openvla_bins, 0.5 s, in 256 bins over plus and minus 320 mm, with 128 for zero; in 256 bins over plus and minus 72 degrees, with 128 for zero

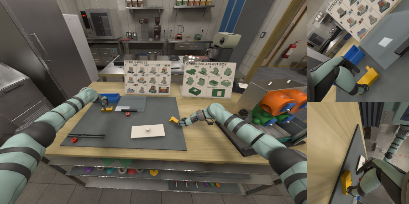R 171 123 648, -49 13 86, -77 40 -50, 25, tips 13 13 105, 13 65 105, 6 37 62. L -348 34 757, 0 78 63, 0 63 -78, 24, tips 13 -14 104, 13 -65 105, 5 -37 62. Base. Camera 549, 0 -78 -63

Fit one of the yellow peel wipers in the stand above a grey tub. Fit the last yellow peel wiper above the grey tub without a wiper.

128 135 134 128 128 128 78 128 128 128 128 128 128 128 128 128 128 135 134 128 128 128 77 128 128 128 128 128 128 128 128 128 128 128 128
